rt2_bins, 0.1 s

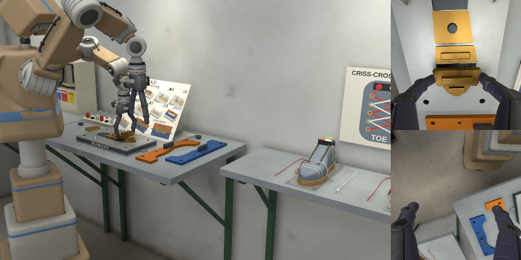R 328 -346 254, 0 0 -100, 0 100 0, 126, tips 0 -74 146, 0 74 147. L 417 88 64, 0 0 -100, 91 42 0, 72, tips 0 47 146, 0 -42 146. Base. Camera -139 -1639 593, 45 85 -28, 88 -47 0

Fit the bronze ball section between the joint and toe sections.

0 128 128 128 128 128 128 0 128 128 128 128 128 128 128 128 128 128 128 128 140 128 128 128 128 128 128 128 128 128
